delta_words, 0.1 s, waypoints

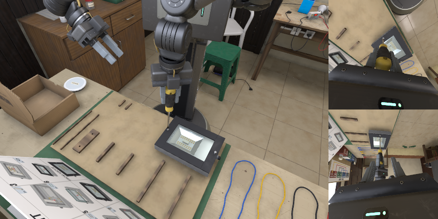R -144 344 539, 67 70 -27, 24 14 96, 44. L 28 434 445, 0 100 0, 99 0 15, 32. Base. Camera 651, 2 74 68, 100 -3 0

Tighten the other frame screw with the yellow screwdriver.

R right 1 tipaway 0 L up 1 away 1 tipaway 0 close 31 B500500500
